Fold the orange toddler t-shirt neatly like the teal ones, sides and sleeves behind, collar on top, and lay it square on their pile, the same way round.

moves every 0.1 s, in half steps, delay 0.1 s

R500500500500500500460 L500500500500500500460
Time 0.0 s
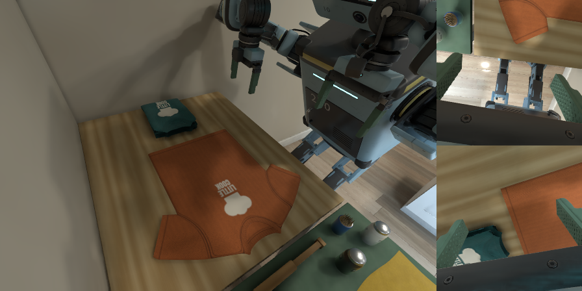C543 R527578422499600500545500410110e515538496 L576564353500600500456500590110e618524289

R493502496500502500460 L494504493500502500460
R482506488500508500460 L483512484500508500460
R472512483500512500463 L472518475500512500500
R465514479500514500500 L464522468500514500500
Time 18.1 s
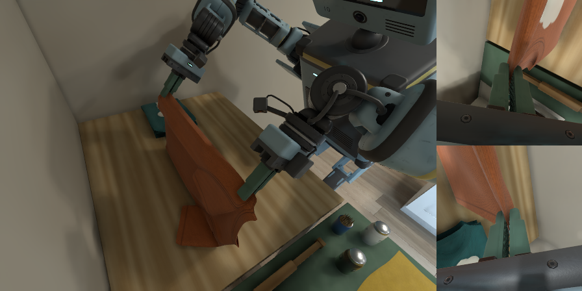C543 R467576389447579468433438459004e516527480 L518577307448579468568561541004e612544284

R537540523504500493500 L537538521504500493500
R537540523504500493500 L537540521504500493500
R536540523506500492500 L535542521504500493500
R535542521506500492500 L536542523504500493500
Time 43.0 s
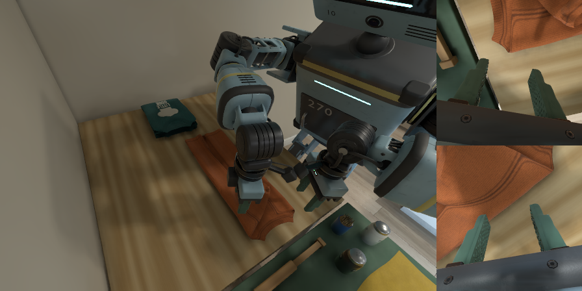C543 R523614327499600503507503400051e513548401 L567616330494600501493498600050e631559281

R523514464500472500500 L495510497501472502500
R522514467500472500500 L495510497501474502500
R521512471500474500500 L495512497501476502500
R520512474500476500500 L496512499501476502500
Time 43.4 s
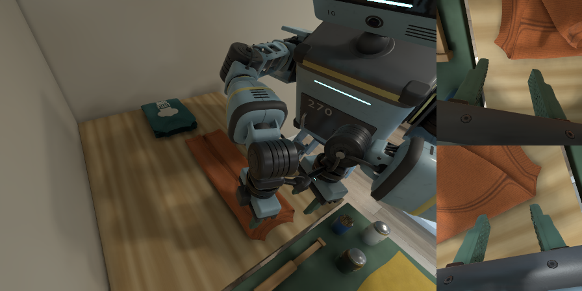C543 R528617319499600503528503404051e520552394 L566618330492600500472498596050e631561281

R519512478500480500500 L498510499501478502500
R517512481500482500500 L497510497501482502500
R515510486500482500500 L497508497502484501500
R511510489500484500500 L498506499502486499500
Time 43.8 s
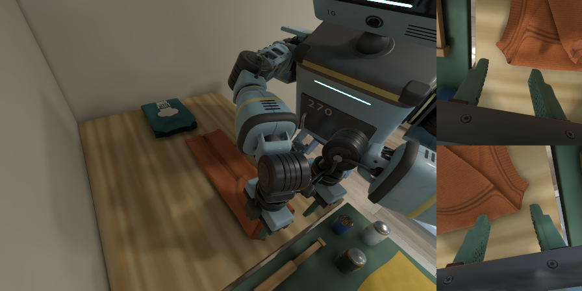C543 R531620315499600503541504409051e526555388 L565620329491600499459497591050e631562281

R509508489500488500500 L498506501500488500500
R508506492500492500500 L498506501500490500500
Le498494501
R502500499500498500500
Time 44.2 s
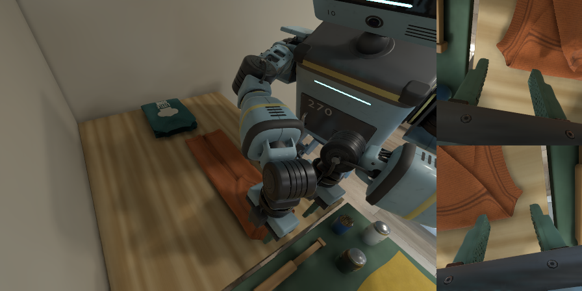C543 R534622312498600504550504414051e529557386 L565622329491600499450496586050e630564281

R500500500
hold
L500502500
R499506498 L500508500
R498512499 L500514500
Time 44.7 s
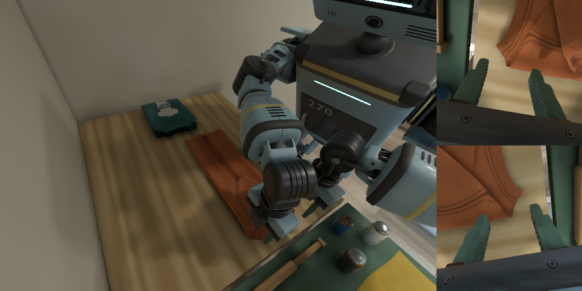C543 R534622312498600503551504414051e529557386 L565622329491600499450496586050e630563281

R498520499 L500522500
R498524499498502501500 L500528500
R498522499 L501526502501500502500
R498516499 L500518500
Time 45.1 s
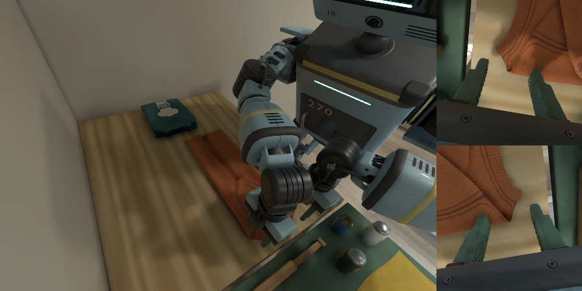C543 R533626312498600503550503414051e530559386 L565627329491600499450496586050e630565281

R499510498 L502510499
hold
hold
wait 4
R500504500 L498502501
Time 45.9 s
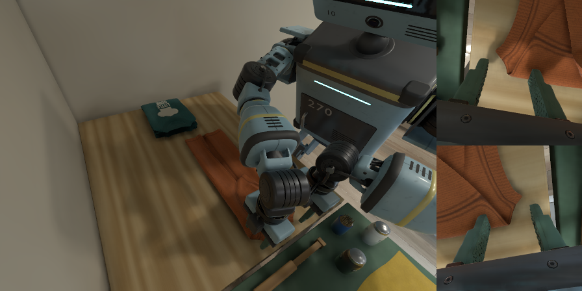C543 R533628312498600503550503414051e530561386 L565629329490600500450495586050e631567281

R500506500 L498506501
R500506500 L500508500
R500506500 L500506500
R501506502 L500506500
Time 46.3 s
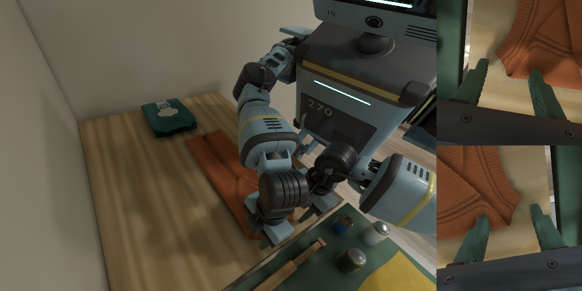C543 R533629312498600503550503414051e530561385 L565630329490600500450495586050e630567281

R500506500 L500506500
R500506500 L500506500
R500506500 L499506498
R500508500 L498506499
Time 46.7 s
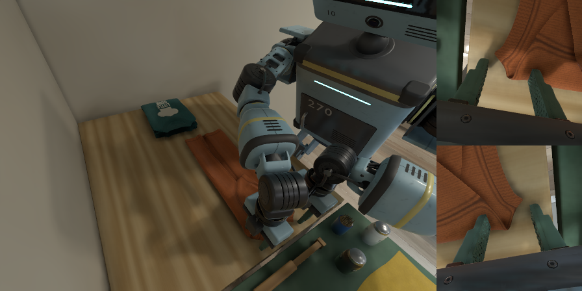C543 R533630312498600503550503414051e530562385 L565631329490600500450495586050e630568281

R500508500 L500506500
R500506500
R500506500 L500504500
hold
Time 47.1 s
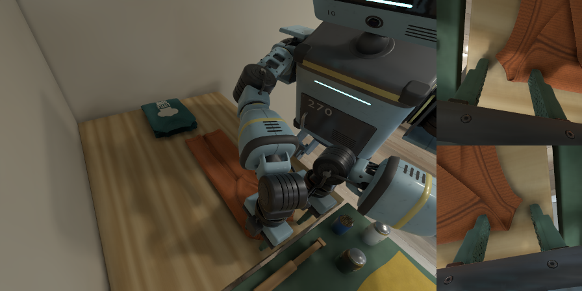C543 R533631312498600503550503414051e530563385 L564632329490599500450495586050e630569282

L500504500
hold
hold
hold
R500506500
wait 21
L500504500
R500508500
L500506500
R500506500499500498494 L500506500499500498494
L498506501
R499506502499500498488 L498506501498498501493
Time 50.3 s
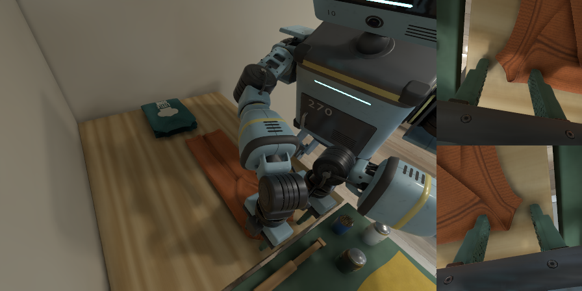C543 R533631312498600503550504414050e530563385 L564632329490599500450495586045e630569282

R499506502 L498506501
R499508502499500498494 L499506502499500498494
R497506505 L497506503
R497506505500500500494 L497506503499500498494
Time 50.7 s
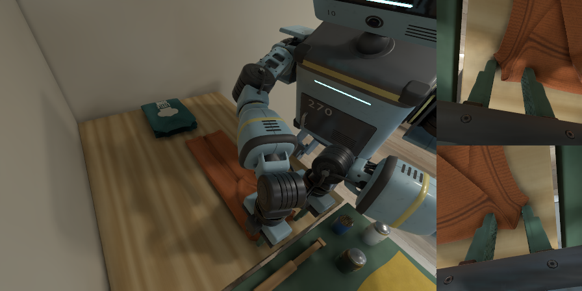C543 R533631312498600503550503414032e529563386 L564632330489599499449495586032e629569282

R495508505 L497506505
R495508505499500498494 L497506505499500498492
R496506507 L496506507
R495506505500500500494 L497506505500500500496
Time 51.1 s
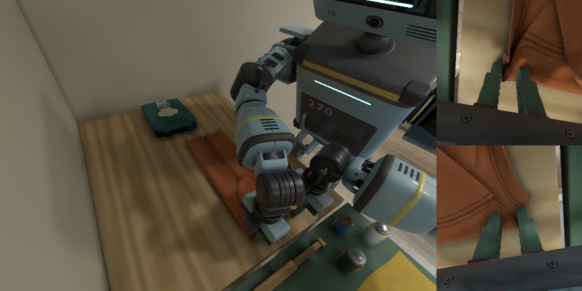C543 R532631314498600503550503413020e528562387 L563632331490599499449495586018e628569282

R495508505 L498506507
R495506505500500500495 L498506507500500500494
R494506508 L496506507
R496508507499500498495 L495506505
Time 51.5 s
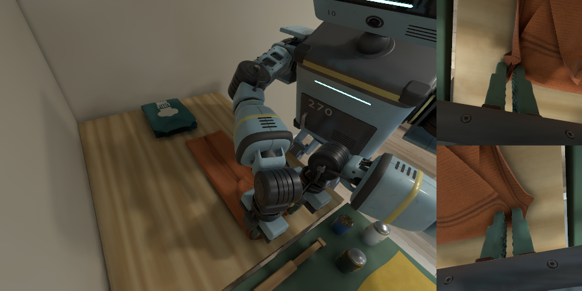C543 R531631315498600503550503414008e526562388 L563632332489599499449495586009e627569283

R495506505 L497506505
R497506505 L497506505
hold
R499508502
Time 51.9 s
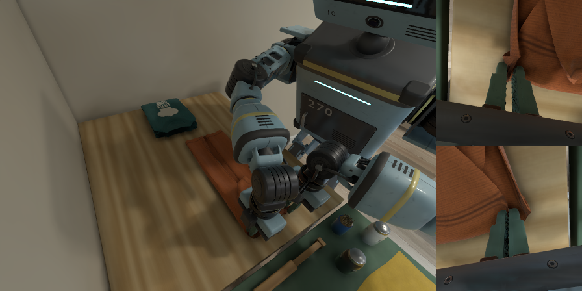C543 R531631316499600502550502414002e524561389 L562632333490599499449495586009e626570283

L499506502
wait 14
L500500500
hold
hold
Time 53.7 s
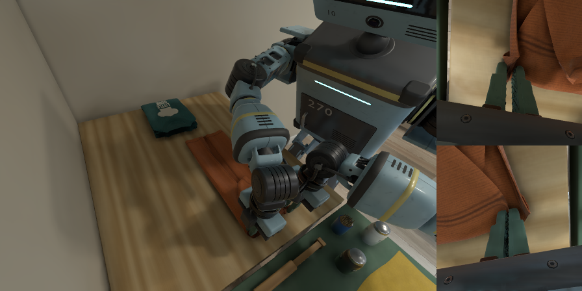C543 R531631316499600502550502413002e524561389 L562632333490599499449496586008e626569283

L498504501
L500500500
hold
hold
L498502501500500500495
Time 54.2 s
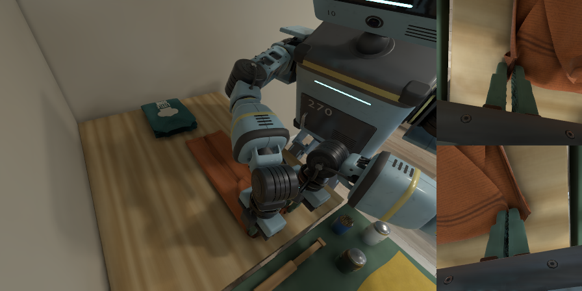C543 R531631316499600502550502413002e524561389 L562632333490599499449495586008e626569283

L498502501500500500497
hold
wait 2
L499504498500500500490
hold
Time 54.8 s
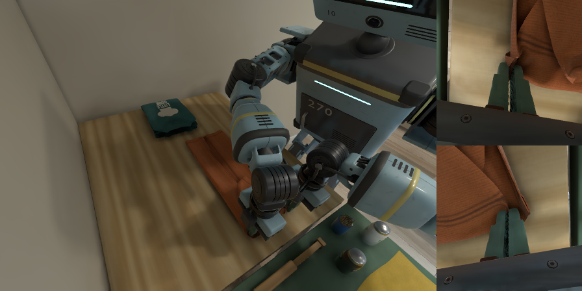C543 R531631316499600502550502413002e524561389 L562631333490599499449495586005e626569283

hold
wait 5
R499500502 L500500500499502496500
R499492502502502501500 L501494502496504495500
R498482501502502499500 L500486500495504495500
